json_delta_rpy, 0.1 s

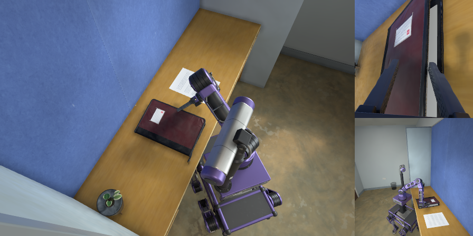R 438 181 820, 2 87 -50, 45 -45 -77, 50. Camera -310 402 2100, 47 -13 -87, -33 -94 -4

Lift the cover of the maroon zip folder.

{"arm": {"position": {"x": -2.4, "y": 0.9, "z": 11.0}, "rotation": {"roll": -0.4, "pitch": -0.6, "yaw": -0.5}, "grip": 0.56}}
